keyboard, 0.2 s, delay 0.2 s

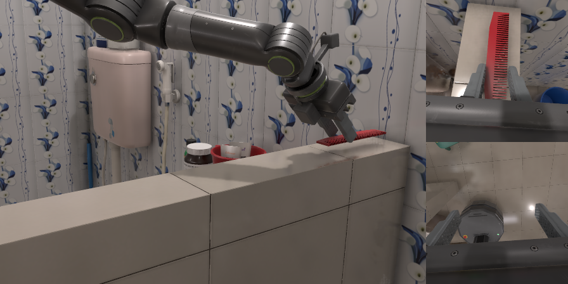R -531 145 75, 0 100 0, -82 0 -58, 110. L 233 204 854, 56 72 41, 59 0 -81, 32. Camera 1244, 0 26 97, 100 -1 0

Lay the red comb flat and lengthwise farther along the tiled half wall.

L> a27 r6 s29 x4
